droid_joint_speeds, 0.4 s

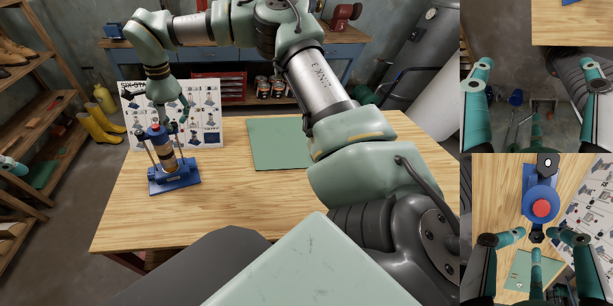R joints 111 26 -113 80 -99 97 -122, 573 -162 270, 0 0 -100, 77 -63 0, 39, tips 0 -29 147, 23 13 146, -24 14 146. L joints 120 44 -93 106 -109 125 -70, 438 216 395, 0 0 -100, 0 -100 0, 142, tips 0 82 147, 71 -41 147, -71 -41 147. Torso joints 426. Base. Head -35 48. Camera 92 -44 639, 55 -38 -74, -57 -82 0

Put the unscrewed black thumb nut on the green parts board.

[-0.04, 0.01, 0.01, 0.02, -0.02, -0.02, 0.33, 0.73, 0.000, 0.003, -0.001, -0.002, 0.000, -0.001, 0.003, -0.002, -0.001, 0.00, 0.00, 0.00, 0.00, 0.00, 0.00, 0.00, 0.00, 0.000, 0.000, 0.000, 0.000, 0.000, 0.000, 0.000, 0.000, 0.000, 0.000, 0.000, 0.000, 0.000, 0.00, 0.00]
